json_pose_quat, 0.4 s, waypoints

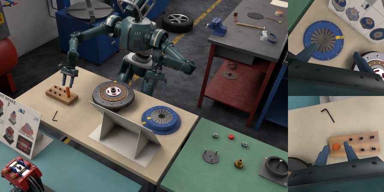R 671 -156 136, 47 6 -88, 11 -99 -1, 47. L 476 415 218, 38 17 -91, 40 -92 0, 110. Base. Camera 1696 1010 1277, -68 -37 -63, -51 86 5
{"right": {"position": [0.671, -0.156, 0.136], "rotation": [0.016, -0.968, -0.053, -0.243], "gripper": 0.047}, "left": {"position": [0.476, 0.415, 0.218], "rotation": [0.043, -0.956, -0.199, -0.210], "gripper": 0.110}, "base": [0.000, 0.000, 0.000]}

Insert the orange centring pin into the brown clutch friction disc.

{"right": {"position": [0.673, -0.155, 0.098], "rotation": [0.017, -0.969, -0.053, -0.239]}, "left": {"position": [0.476, 0.415, 0.217], "rotation": [0.041, -0.957, -0.195, -0.211]}, "base": [-0.001, 0.000, 0.000]}
